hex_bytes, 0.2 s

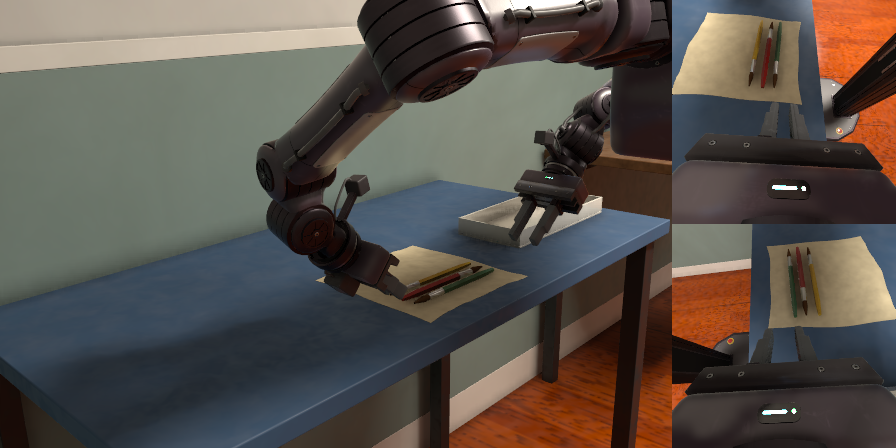R 311 376 1182, -56 65 -52, -68 0 73, 30. L 66 377 960, 56 64 52, 68 0 -74, 15. Base. Camera 434, -1 28 96, 100 3 0

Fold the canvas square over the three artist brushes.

81B7FB8EC800800800A218288108FA800800800A39800800800
